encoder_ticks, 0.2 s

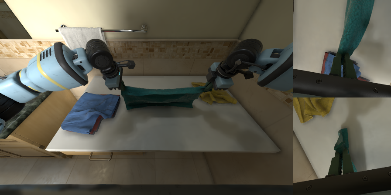R joints 124 56 -94 102 -98 79 -42, 571 -306 1007, 33 1 -94, -94 0 -33, 5. L joints 110 34 -76 100 74 -87 -27, 574 122 1008, 34 -14 -93, -94 0 -34, 6. Torso joints 421. Base. Head 0 46. Camera 187 0 1330, 70 0 -72, 0 -100 0
3464,2681,980,3214,932,2947,1566,5,3304,2430,1189,3184,2887,1064,1744,6,421,0,0,2048,2049,2568

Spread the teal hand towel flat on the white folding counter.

3481,2654,997,3160,935,2958,1537,0,3330,2411,1201,3132,2888,1059,1708,7,421,0,0,2048,2048,2568
